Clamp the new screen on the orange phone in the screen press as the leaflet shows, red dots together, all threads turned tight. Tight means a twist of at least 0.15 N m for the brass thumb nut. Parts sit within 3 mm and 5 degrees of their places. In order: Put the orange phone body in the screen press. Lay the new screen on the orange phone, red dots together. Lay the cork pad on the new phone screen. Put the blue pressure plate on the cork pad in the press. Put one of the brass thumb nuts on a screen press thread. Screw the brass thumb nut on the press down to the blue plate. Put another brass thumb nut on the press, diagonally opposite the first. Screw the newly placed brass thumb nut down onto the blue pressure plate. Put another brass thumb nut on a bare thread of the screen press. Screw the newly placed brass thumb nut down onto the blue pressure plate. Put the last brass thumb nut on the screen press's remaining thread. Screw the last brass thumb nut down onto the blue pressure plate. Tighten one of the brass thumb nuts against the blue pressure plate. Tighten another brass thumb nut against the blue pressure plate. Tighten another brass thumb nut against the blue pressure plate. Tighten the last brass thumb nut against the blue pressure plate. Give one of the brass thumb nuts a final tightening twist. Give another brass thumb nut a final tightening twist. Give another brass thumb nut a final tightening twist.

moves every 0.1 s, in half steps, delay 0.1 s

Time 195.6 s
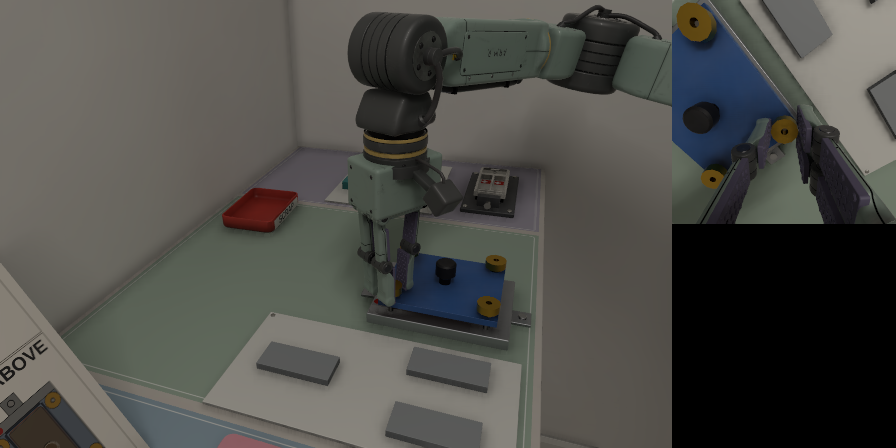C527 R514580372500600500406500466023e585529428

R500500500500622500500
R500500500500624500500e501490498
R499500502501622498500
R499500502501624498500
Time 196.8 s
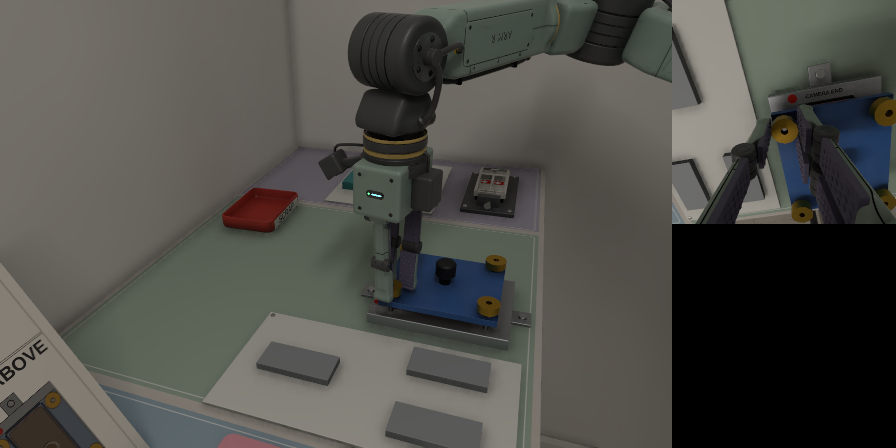C527 R514580372500600500570500572023e586517427

R502498501501622498500
R502498501500620500500
R502498499500624500500
R502498499501610498500
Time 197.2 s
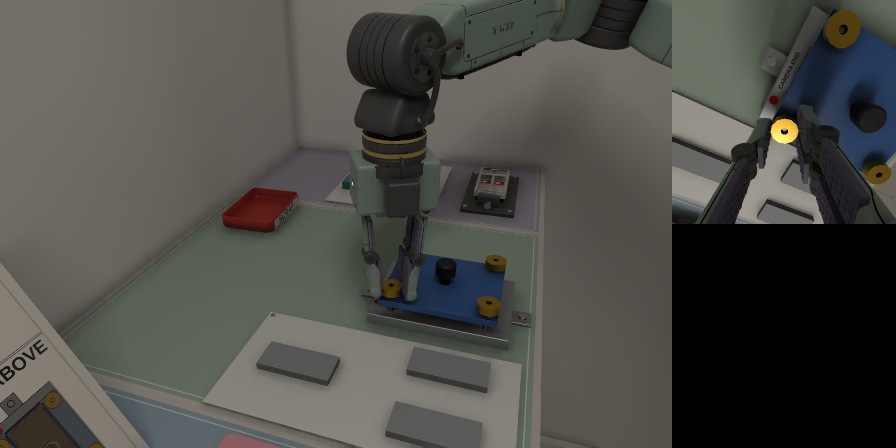C527 R514580372500600500599500489023e587511425

R502498499501568498500
hold
hold
R502498499500500500510
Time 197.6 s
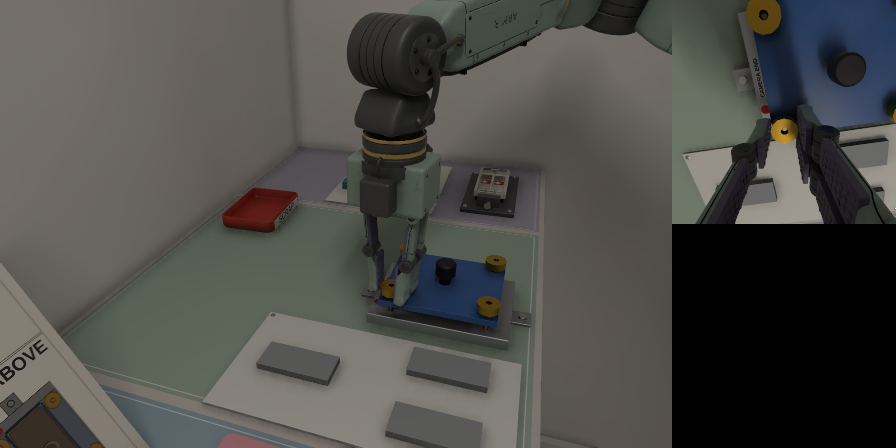C527 R514580372500600500587500450023e588509424

hold
hold
hold
R498502499500498500500
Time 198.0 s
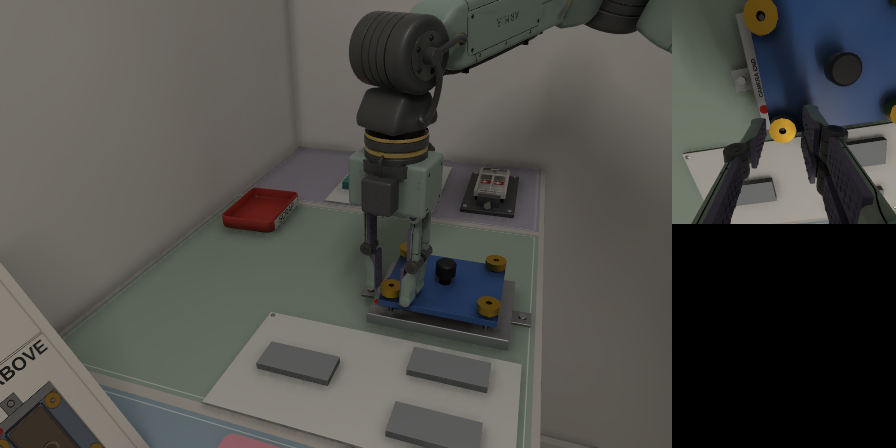C527 R514580372500600500586500450033e588509424

R498500499500468500500
R500500500500420500500e495528509
R500500500500388500500
R500500500500378500500
